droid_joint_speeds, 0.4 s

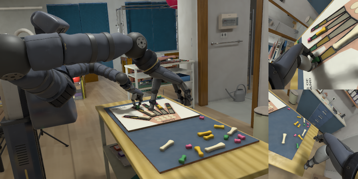R joints 37 120 -27 122 105 -53 20, 398 -433 251, 0 0 -100, 100 0 0, 96, tips 15 -12 123, 21 106 124, 4 106 125, -13 107 122, -28 104 102. L joints 89 50 -102 118 45 -83 81, 526 233 47, -3 19 -98, -98 -17 0, 5, tips 15 -32 124, 16 -58 126, 7 -45 63, -11 -43 56, -22 -42 51. Torso joints 550. Base. Camera 86 -1029 463, 31 92 -23, 94 -34 -8

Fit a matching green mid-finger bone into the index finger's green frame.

[0.00, 0.00, 0.00, 0.00, 0.00, 0.00, 0.00, 0.00, 0.000, 0.000, 0.000, 0.000, 0.000, 0.000, 0.000, 0.000, 0.000, 0.000, 0.000, 0.000, 0.000, 0.000, 0.000, -0.03, 0.00, -0.01, -0.01, -0.03, 0.02, 0.01, 1.00, 0.000, 0.000, 0.000, 0.000, 0.000, 0.000, 0.000, 0.000, 0.000, 0.000, 0.000, 0.000, 0.000, 0.000, 0.000, 0.000, 0.000, 0.000, 0.000]
